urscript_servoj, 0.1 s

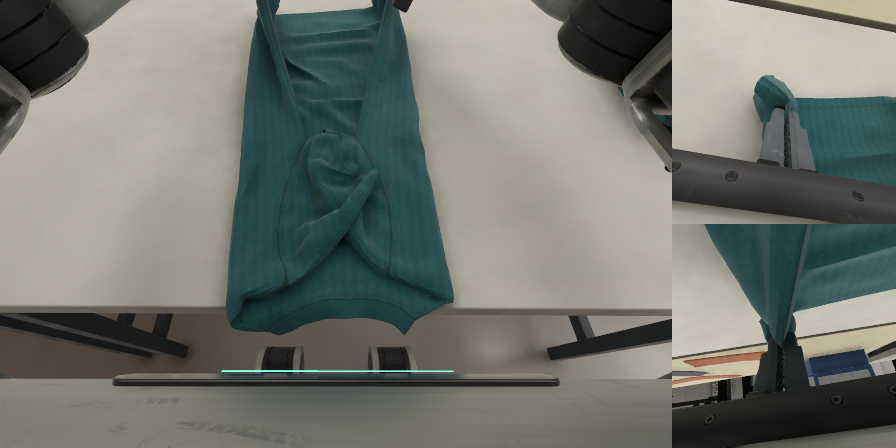R joints 88 4 -85 30 -112 50 -155, 759 -96 885, 69 9 -72, -13 99 0, 4. L joints 86 10 -77 36 60 -53 25, 756 130 881, 69 -7 -72, -11 -99 -1, 3. Torso joints 282. Base. Head 0 60. Camera 106 0 1138, 50 0 -87, 0 -100 0
servoj([1.5446, 0.0708, -1.4833, 0.5283, -1.9538, 0.8683, -2.7134]) # right
rq_move(247) # right
servoj([1.4930, 0.1664, -1.3389, 0.6341, 1.0502, -0.9301, 0.4318]) # left
rq_move(248) # left
set_torso([0.282])
set_base([0.000, 0.000, 0.0000])
set_head([0.0005, 1.0474])

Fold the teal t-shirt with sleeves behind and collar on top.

servoj([1.5229, 0.0071, -1.4564, 0.4300, -1.9094, 0.8284, -2.8341]) # right
rq_move(241) # right
servoj([1.4769, 0.0998, -1.3151, 0.5373, 1.0821, -0.8847, 0.3280]) # left
rq_move(255) # left
